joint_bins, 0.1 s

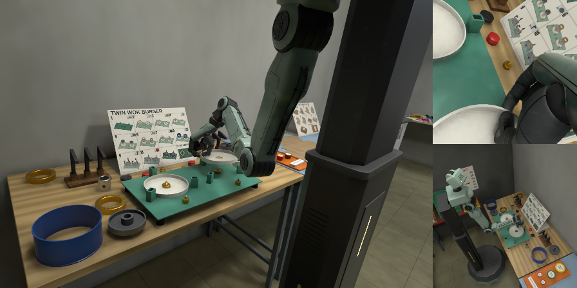R joints 22 9 109 27 -103 -53, 524 -84 100, -11 -8 -99, 75 65 -14, 0, tips 22 47 127, 25 64 130, 8 54 76, -13 52 68. Torso joints 675. Base. Camera -289 588 503, 70 -65 -30, -65 -75 10

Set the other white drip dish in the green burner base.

128 128 128 128 129 128 0 128 128 128 128 128 128 128 128 128 128 128 128 128 128 128 128
